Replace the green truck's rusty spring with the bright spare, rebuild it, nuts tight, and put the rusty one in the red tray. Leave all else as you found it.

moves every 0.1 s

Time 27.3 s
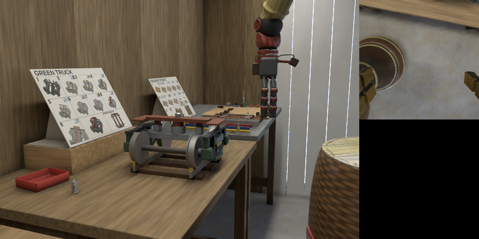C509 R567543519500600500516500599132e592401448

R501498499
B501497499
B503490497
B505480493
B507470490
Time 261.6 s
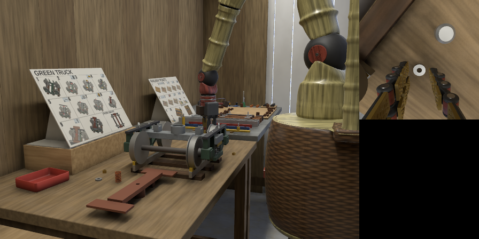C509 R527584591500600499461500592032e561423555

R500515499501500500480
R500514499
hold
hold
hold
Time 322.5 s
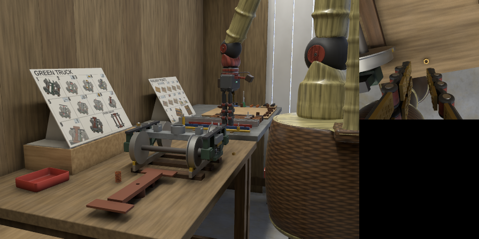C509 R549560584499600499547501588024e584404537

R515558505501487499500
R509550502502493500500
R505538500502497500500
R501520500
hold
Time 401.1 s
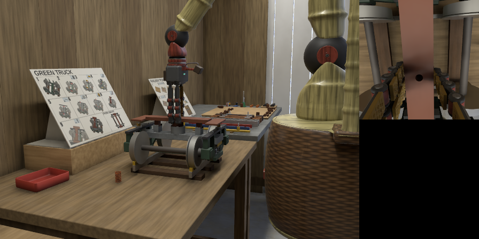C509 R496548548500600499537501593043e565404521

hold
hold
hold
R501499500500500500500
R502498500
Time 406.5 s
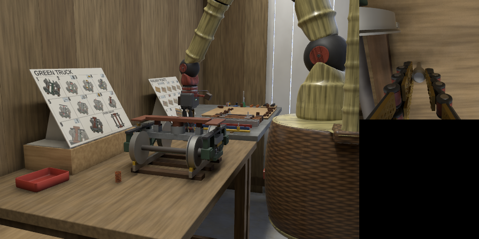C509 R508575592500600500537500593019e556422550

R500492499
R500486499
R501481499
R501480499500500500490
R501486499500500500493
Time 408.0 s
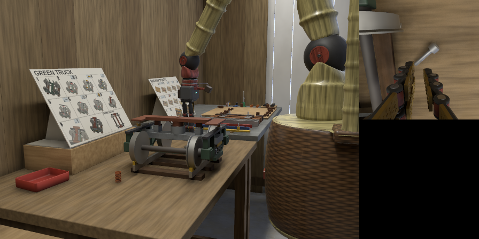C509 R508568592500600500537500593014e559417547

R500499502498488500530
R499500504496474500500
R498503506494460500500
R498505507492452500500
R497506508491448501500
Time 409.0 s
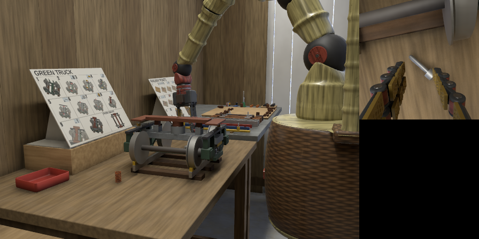C509 R506574599508597478410516540044e552430561

R497507508488448511500
R497505506488451511500
R498502505490459510500
R499501503493469508500
R500499501496483505500
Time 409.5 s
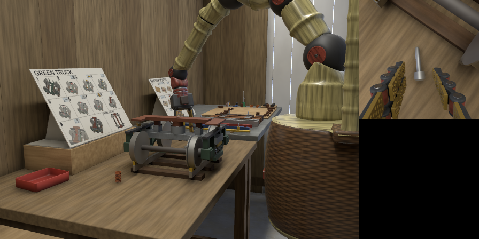C509 R504577603512594468405501469044e549439568

hold
R501498499500499501500
hold
hold
hold
R501505499
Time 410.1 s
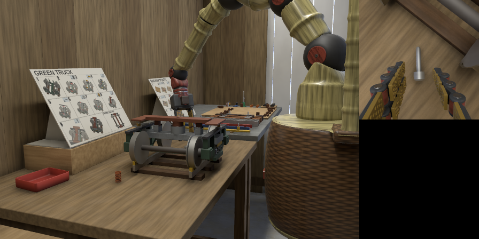C509 R505577603511594468406500466044e549439569

R501513499
R501518498
R500517499
R500513499
R501510499
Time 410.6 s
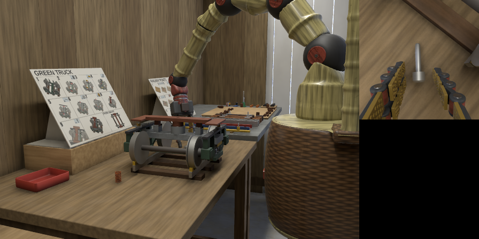C509 R504585603512594467406500466044e547444571

R501506498
hold
hold
R501498499500500500470
hold
hold
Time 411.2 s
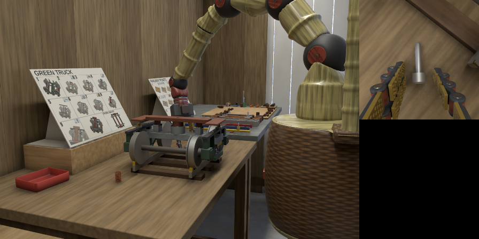C509 R505587603512594467406500466044e546446571

hold
hold
hold
hold
hold
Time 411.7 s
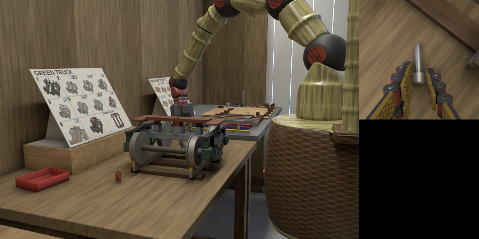C509 R505587603512594467406500466021e546446571

hold
hold
R500498499500500500490
hold
R501497499
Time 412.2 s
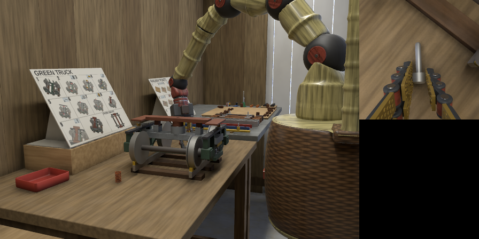C509 R505587603512594467406500466020e546446571

R501491499
R501485499
R500478499
R501477498
R500483499
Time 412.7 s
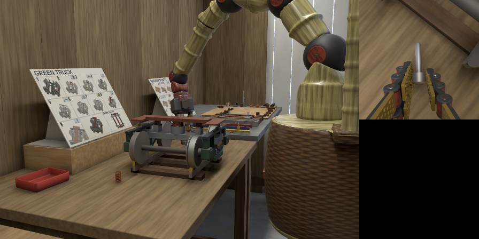C509 R505580603511594468406500466020e548441569

hold
hold
hold
hold
R500497504506504496500
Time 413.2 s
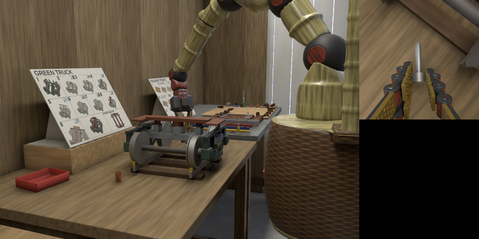C509 R505579603512594467406500466020e548440569

R499496511512509491500
R497495518518514486500
R496494522523517484500
R495492525526518484500
R495491525528519485500
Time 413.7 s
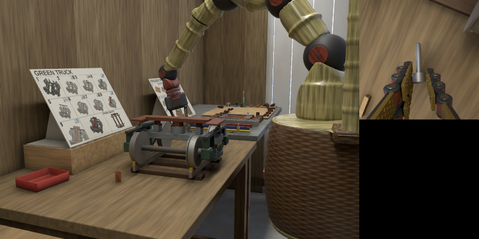C509 R503577612528596491404527494020e542441564

R496490525530519487500
R496490525531518488500
R496490525531517490500
R495490525532517491500
R496491525533516492500
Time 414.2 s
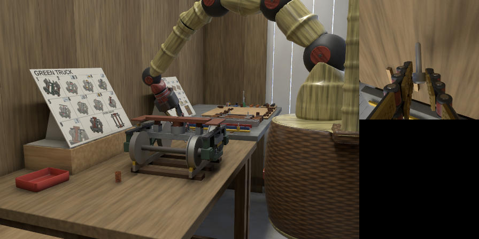C509 R501573625549583525416537540020e533448559

R496491525534515494500
R496492524535513495500
R496494524535512496500
R496498520531509497500
R497503517526506499500
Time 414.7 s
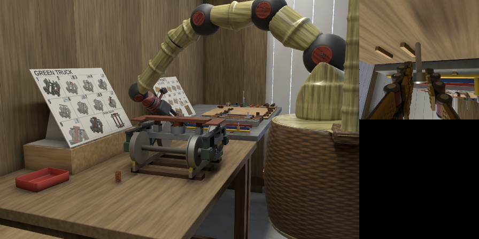C509 R499571638564556552432511573020e523464558

R499509510517503500500
R500515504508501500500
R500515500
R501512499
R501505499
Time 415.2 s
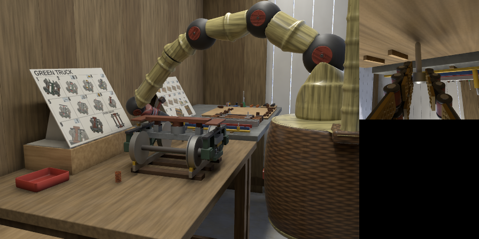C509 R498578640566547558434500575020e520475558

hold
R501499499
hold
hold
R501500499
R501501499
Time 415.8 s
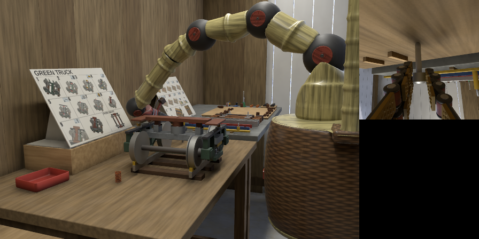C509 R498578640566547558434500575020e520476558

hold
hold
hold
R501500499500500500516
hold
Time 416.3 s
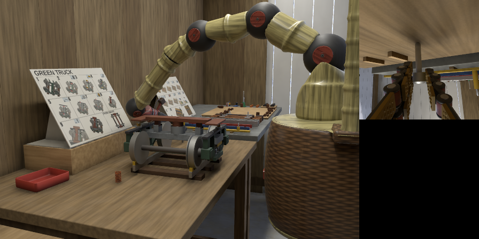C509 R498579640567546558434500575020e520476558

hold
hold
hold
hold
hold
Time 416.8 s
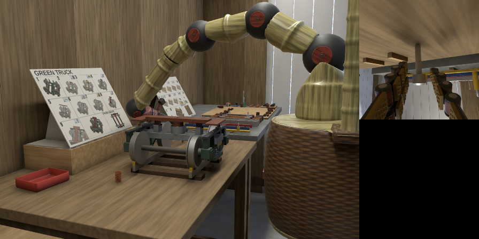C509 R498579640566547558434500575036e520476558

hold
hold
hold
R501486499
R501475499500500501500
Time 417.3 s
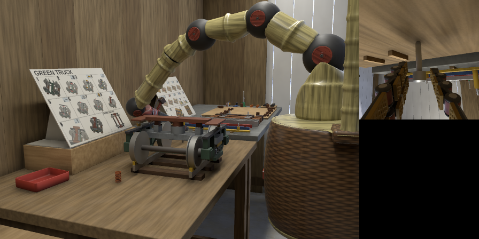C509 R498576640566547558434500575036e520475558

R501468500500501502500
R502473499499502504500
R502483500497503510500
R502492501495504516500
R504497502493507520500
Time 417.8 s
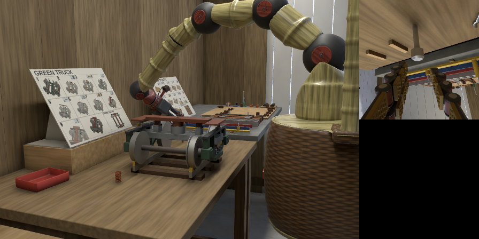C509 R499568641560560553438493578036e525461558

R504497502491508523500
R503497501490509524500
R504497501489510524500
R503497501489511524500
R503497501488512524500
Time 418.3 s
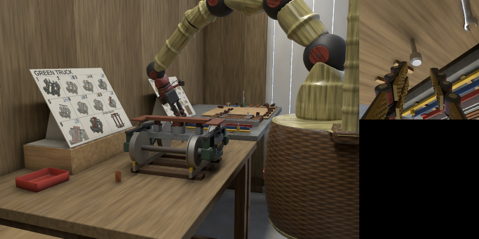C509 R500568642536587532457485589036e538446563

R503497500487512523500
R503497501487512521500
R502496501487512519500
R502497500487511518500
R502498500488509515500
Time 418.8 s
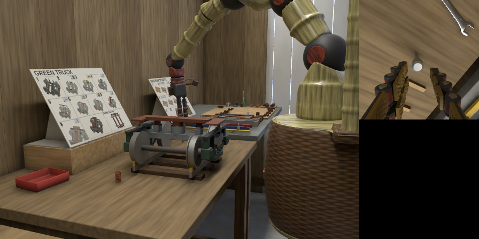C509 R501567643508599507481495598036e551439570

R502500499490507512500
R501500498494504507500
R501499498498502503500
hold
hold
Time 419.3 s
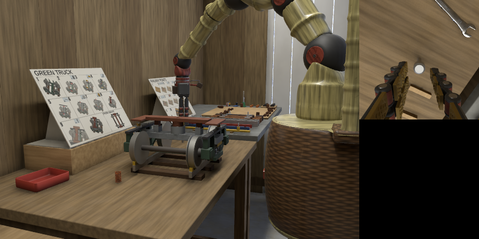C509 R501567643500600500486500599036e555439573

R501498499
hold
hold
hold
R501497499
hold
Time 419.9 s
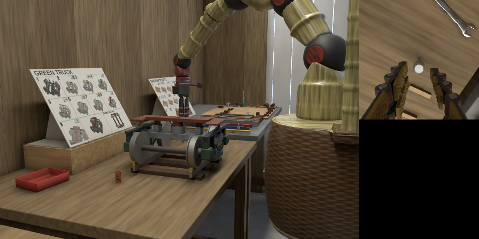C509 R501567643500600500486500599036e555439573

hold
hold
R500507498
R499516498
R499520498
R499515499
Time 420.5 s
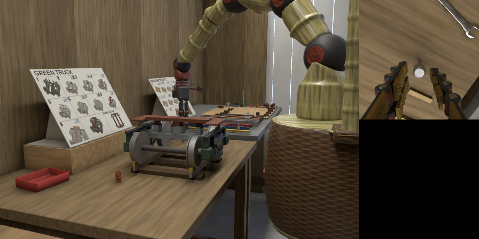C509 R501573643500600500486500599036e554442575

R500507499
hold
hold
R501498498500500500478
hold
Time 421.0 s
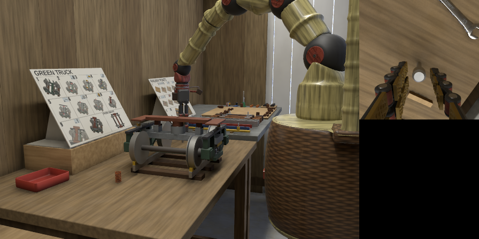C509 R501575643500600500486500599036e553443575

hold
hold
hold
hold
hold
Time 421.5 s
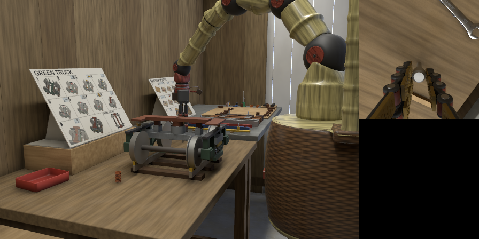C509 R501575643500600500486500599020e553443575

hold
hold
R501498499500500500490
hold
hold
R501497499
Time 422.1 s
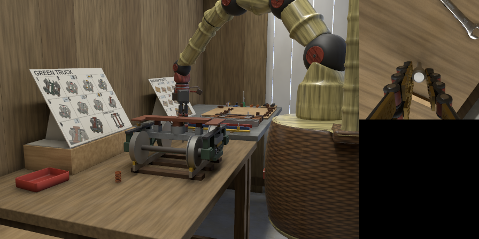C509 R501575643500600500486500599020e553443575

R501492498
R500485498
R500480499
R500479499
R501487499
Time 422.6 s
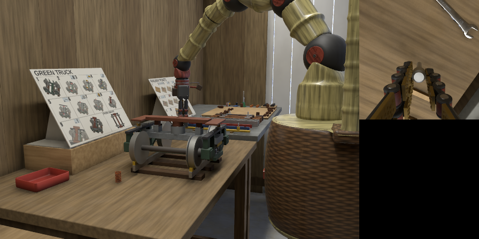C509 R501569643500600500486500599019e554440574

R501494499
hold
hold
hold
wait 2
R500497498
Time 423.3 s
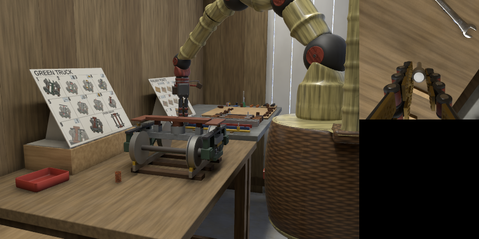C509 R501568643500600500486500599019e555439574

hold
hold
hold
R500494485500502500500
R500488470500505500500
R499479454501507500500
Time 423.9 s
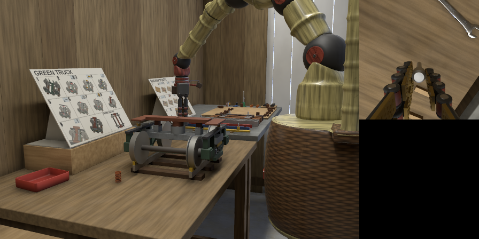C509 R500566638500600500489500599019e555436570

R499472446500508500500
R498467442499509500500
R499465443499509499500
R499464444499509499500
R498463444498509500500
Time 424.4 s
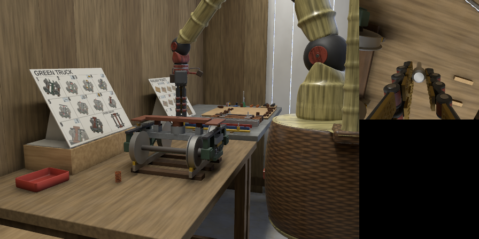C509 R499551610500600501504499600019e560418551

R498462443498509500500
R498462443498508499500
R498464442499509499500
R498466442499509500500
R498469440499509500500
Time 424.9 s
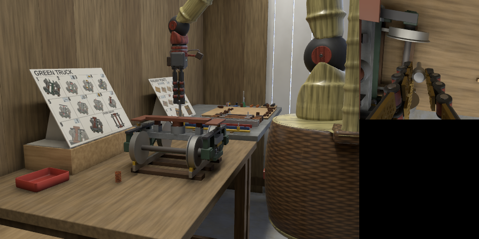C509 R498534582500600501520499598019e569405531

R498473439498509500500
R498480439498510500500
R499488441498510500500
R499497451499508500500
R499504464499506499500
